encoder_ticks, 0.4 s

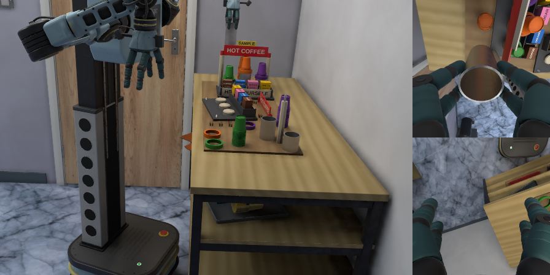R joints -47 80 73 124 99 -115 -63, 318 -410 309, 0 0 -100, 0 100 0, 112, tips 19 -66 131, 19 66 131, -19 66 131, -19 -66 131. L joints 53 117 -52 77 -75 97 -99, 231 683 321, 0 0 -100, 43 -90 0, 39, tips 19 27 130, 19 -28 131, -19 -28 131, -19 28 131. Torso joints 778. Base. Camera 857 -1428 619, -30 87 -39, 94 35 6
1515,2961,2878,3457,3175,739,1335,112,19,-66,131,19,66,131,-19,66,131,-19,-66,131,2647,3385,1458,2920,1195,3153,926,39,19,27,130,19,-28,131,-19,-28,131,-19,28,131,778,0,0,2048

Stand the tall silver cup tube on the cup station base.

1516,2962,2879,3456,3177,738,1335,112,19,-66,131,19,66,131,-19,66,131,-19,-66,131,2612,3445,1571,3097,1270,3195,1056,25,19,19,129,19,-14,127,-19,-14,127,-19,14,127,777,0,0,2048
